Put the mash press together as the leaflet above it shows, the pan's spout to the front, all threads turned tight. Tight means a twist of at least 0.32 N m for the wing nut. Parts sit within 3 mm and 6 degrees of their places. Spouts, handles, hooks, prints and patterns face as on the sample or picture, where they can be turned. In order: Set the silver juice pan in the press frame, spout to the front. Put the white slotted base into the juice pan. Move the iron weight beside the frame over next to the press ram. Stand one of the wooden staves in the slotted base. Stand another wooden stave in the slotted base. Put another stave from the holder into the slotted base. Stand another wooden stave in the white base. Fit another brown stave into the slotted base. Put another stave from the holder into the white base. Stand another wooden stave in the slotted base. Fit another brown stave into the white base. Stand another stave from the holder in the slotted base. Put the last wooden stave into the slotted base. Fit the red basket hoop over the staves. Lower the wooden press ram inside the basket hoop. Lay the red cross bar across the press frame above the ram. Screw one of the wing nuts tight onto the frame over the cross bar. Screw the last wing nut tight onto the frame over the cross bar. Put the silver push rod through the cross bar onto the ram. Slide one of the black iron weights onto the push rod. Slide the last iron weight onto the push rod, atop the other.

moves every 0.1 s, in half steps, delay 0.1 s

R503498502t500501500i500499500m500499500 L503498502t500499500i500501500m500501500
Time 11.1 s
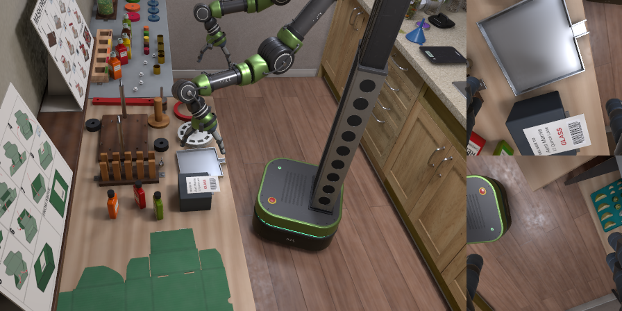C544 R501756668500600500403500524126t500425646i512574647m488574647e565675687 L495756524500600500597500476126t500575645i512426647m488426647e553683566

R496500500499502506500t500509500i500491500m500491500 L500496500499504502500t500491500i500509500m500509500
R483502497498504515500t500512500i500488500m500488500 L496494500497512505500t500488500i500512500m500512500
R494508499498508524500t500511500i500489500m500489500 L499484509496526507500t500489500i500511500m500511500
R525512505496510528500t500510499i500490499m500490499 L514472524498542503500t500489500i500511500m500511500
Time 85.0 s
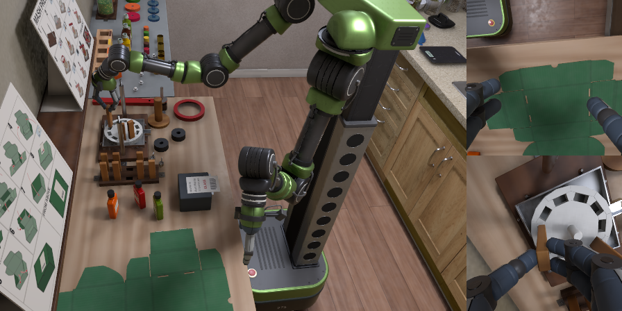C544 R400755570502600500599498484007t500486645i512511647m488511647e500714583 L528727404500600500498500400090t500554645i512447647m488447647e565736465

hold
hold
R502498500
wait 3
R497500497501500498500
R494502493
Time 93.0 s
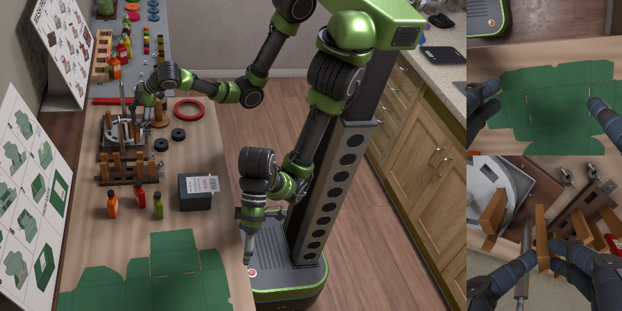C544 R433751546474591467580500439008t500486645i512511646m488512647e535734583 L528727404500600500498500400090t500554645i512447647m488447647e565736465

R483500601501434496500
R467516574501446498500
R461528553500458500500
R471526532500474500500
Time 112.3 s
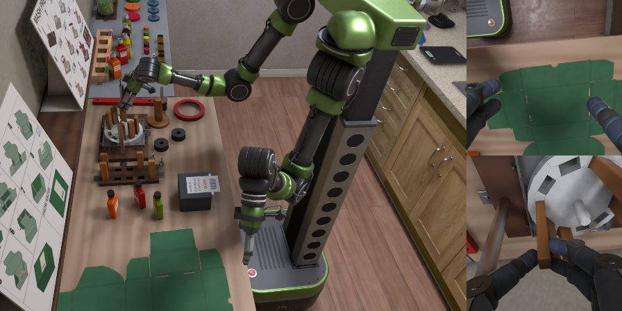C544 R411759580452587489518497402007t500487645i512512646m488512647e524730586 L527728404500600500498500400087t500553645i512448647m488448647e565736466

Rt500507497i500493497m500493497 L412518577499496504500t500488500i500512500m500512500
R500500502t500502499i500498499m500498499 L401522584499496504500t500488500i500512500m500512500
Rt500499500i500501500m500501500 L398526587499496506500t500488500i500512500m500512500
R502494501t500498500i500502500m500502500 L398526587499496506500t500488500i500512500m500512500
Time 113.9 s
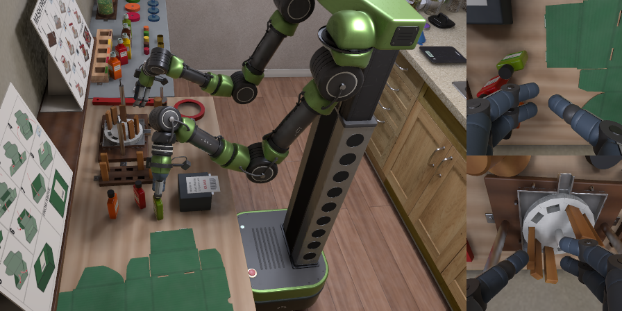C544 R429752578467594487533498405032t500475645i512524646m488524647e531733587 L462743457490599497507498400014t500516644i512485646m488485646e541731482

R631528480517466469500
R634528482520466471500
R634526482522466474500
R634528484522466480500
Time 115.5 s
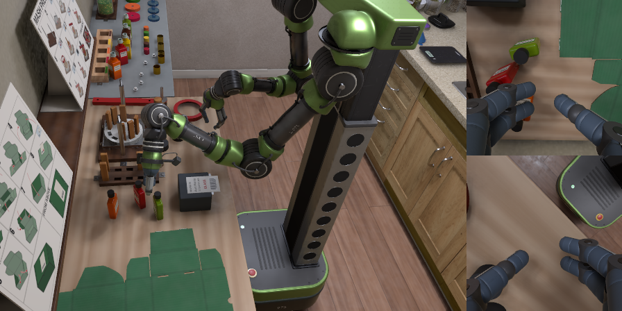C544 R502772577500600500585500448032t500475645i512524646m488524647e591735609 L455745462488599498508499400020t500519645i512483646m488483646e537729484

hold
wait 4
B500497500
L504498499 B500488500
L502498500 B500474500
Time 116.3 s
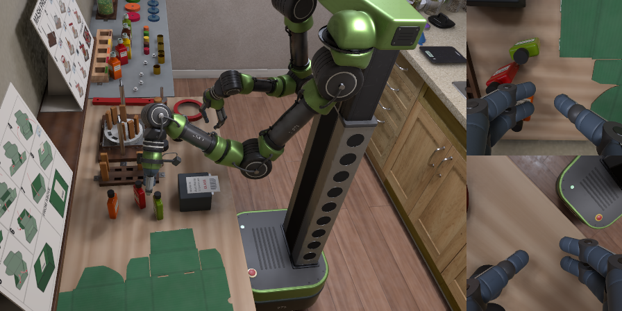C544 R501772577500600500585500448032t500475645i512524646m488524647e591735609 L456745462488599498508499400020t500519645i512483646m488483646e537729484

B500460501
B500450501
B500443500
B500440500
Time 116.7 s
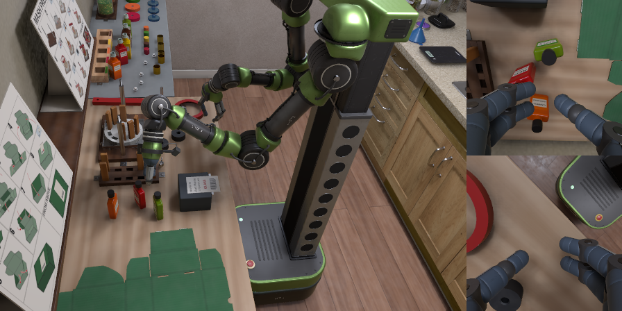C544 R499772592500600500586500448032t500475645i512524646m488524647e588735623 L454745476488599498509499400020t500519645i512483646m488483646e535729498

B500441500
B500445501
B500453501
B500463501
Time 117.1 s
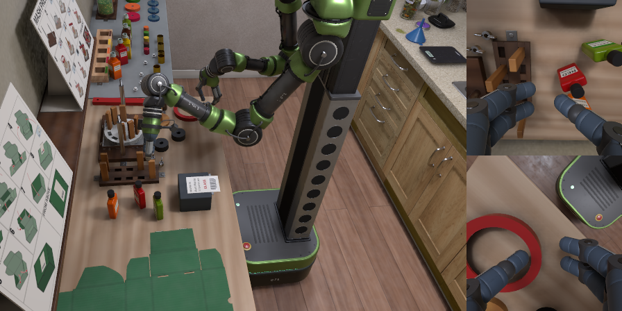C544 R495772617500600499586499448032t500475645i512524646m488524647e584735648 L449745501488599498509499400020t500519645i512483646m488483646e531729523

B500476500
B500489500
hold
hold
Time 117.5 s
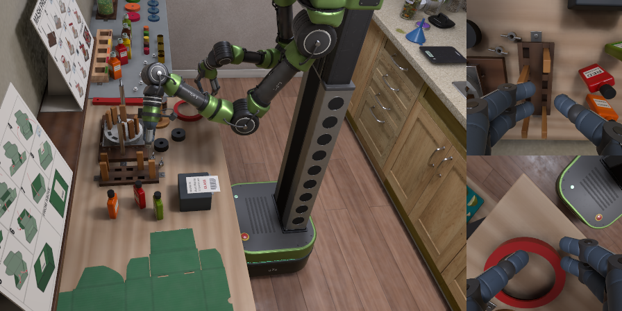C544 R493772629500600499586499448032t500475645i512524646m488524647e582735660 L448745513488599497509498400020t500519645i512483646m488483646e530729534

L503500497
hold
R501500506
hold
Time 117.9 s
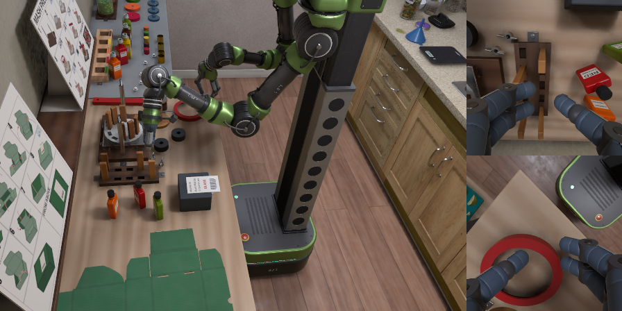C544 R494772627500600500586500448032t500475645i512524646m488524647e582735659 L448745511488599498509499400020t500519645i512483646m488483646e530729534

hold
hold
hold
E507505
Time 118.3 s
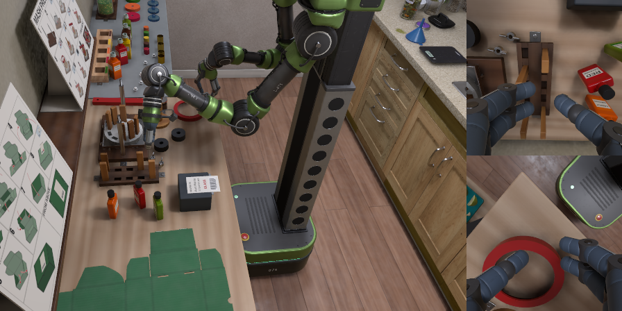C544 R493772628500600500586500448032t500475645i512524646m488524647e582735659 L448745512488599498509499400020t500519645i512483646m488483646e530729534

E529522
E560545
E585565
E593570
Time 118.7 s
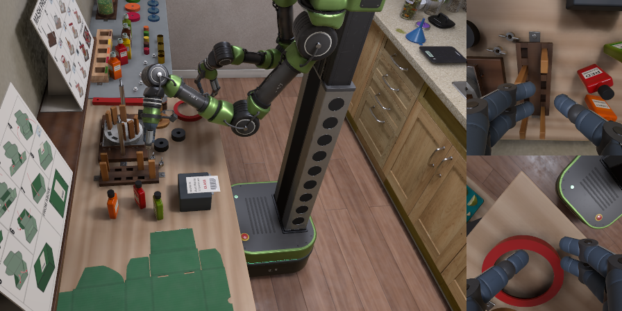C544 R493772628500600500586500448032t500475645i512524646m488524647e582735659 L448745512488599498509499400020t500519645i512483646m488483646e530729534

E577559
hold
hold
hold
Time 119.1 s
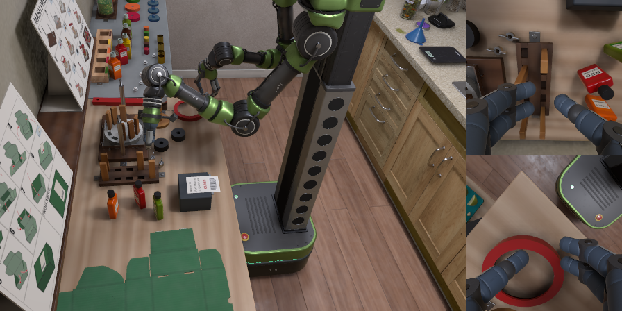C544 R493772628500600500586500448032t500475645i512524646m488524647e582735659 L448745512488599498509499400020t500519645i512483646m488483646e530729534

hold
hold
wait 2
L506530501500494502500
L510562502501490504500
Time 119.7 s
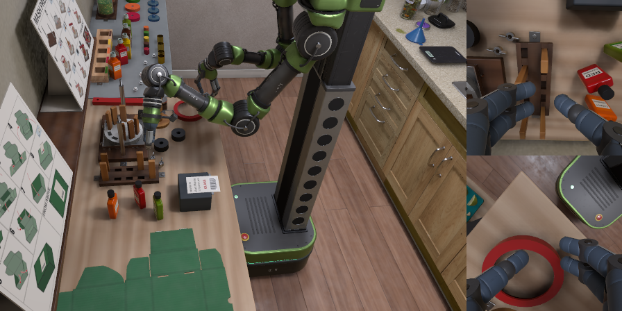C544 R493772628500600500586500448032t500475645i512524646m488524647e582735659 L448745512488599498509499400020t500519645i512483646m488483646e530729534

L514586503501488504500
L512586501501490502500
L508560500501494502500
L504532501
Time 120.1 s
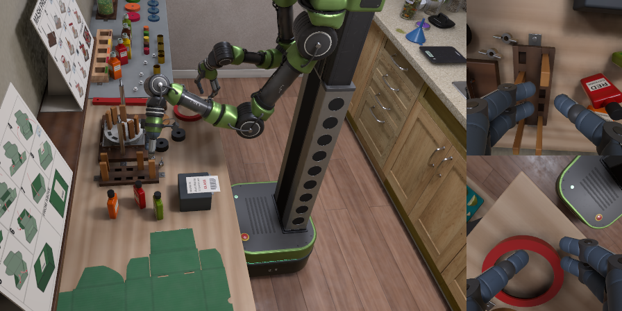C544 R493772628500600500586500448032t500475645i512524646m488524647e582735659 L449756512487599498514500401020t500519645i512483646m488483646e535731534

hold
hold
hold
hold
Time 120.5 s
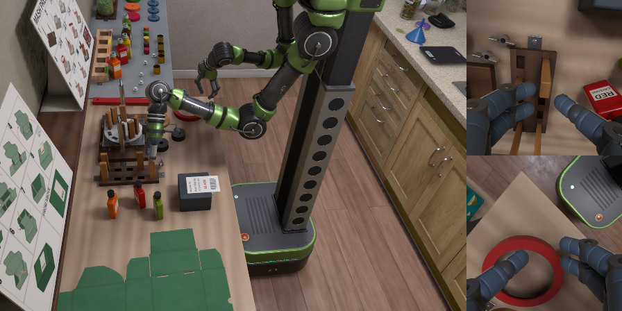C544 R493772628500600500586500448032t500475645i512524646m488524647e582735659 L450761512486599498516500401020t500519645i512483646m488483646e537732534

L502512498
L502524498
L502534498
L502536499t500496500i500504500m500504500
L502528500
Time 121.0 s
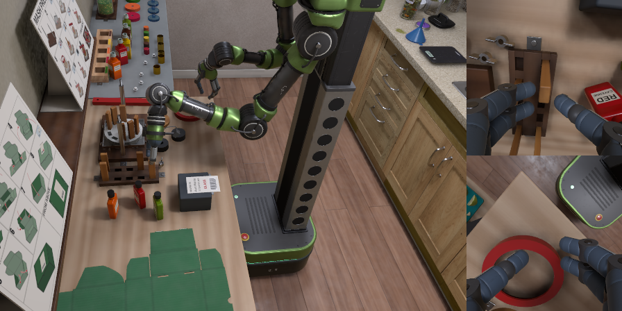C544 R493772628500600500586500448032t500475645i512524646m488524647e582735659 L450764512486599498516500401020t500519645i512483646m488483646e537733534

L502518500t500495500i500504500m500504500
Lt500495500i500504500m500504500
Lt500495500i500504500m500504500
Lt500499500i500501500m500501500
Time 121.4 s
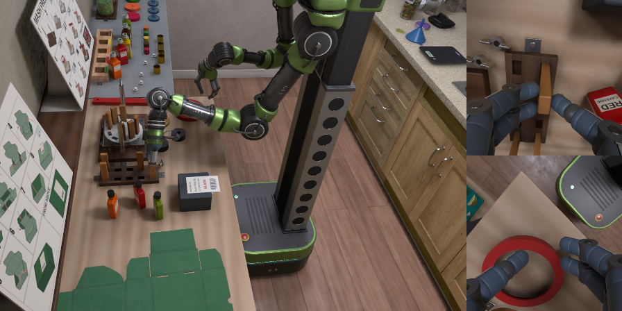C544 R493772628500600500586500448032t500475645i512524646m488524647e582735659 L450767512486599498516500401011t500514645i512487646m488487646e538733534

L502496499t500496498i500503499m500503499
L503476495500498500500t500492496i500506497m500506497
L503454495t500490495i500508497m500508497
L500442510500502500500
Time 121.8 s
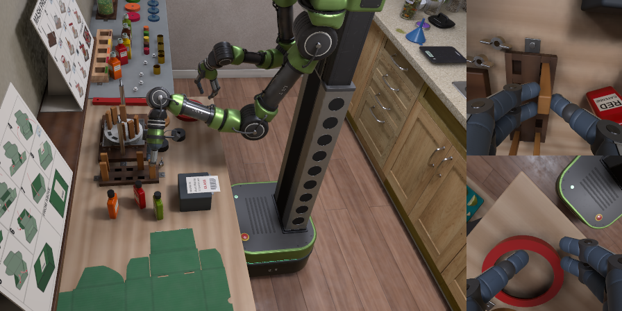C544 R493772628500600500586500448032t500475645i512524646m488524647e582735659 L450766512486599498516500401008t500513645i512488646m488488646e538733534

L496446536500508500500t500490496i500508497m500508497
L492456572500516498500
L487466602502524498500
L484476624502530498500
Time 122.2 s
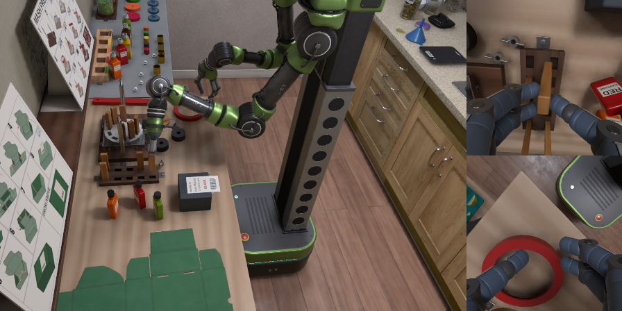C544 R494772628500600500586500448032t500475645i512524646m488524647e582735659 L449758518486599499511500401008t500512645i512487646m488487646e536732535

L479482635502532498500
L478484639502534498500
L476484640504534499500
L476484638504534499500
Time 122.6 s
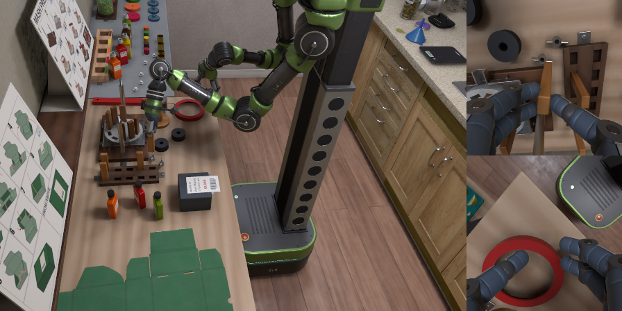C544 R493772628500600500586500448032t500475645i512524646m488524647e582735659 L445754543488599503490501400008t500512645i512487646m488487646e532730544

L472484639504534499500
L465486634504534499500
L452486627504534499500
L432490608502532500500
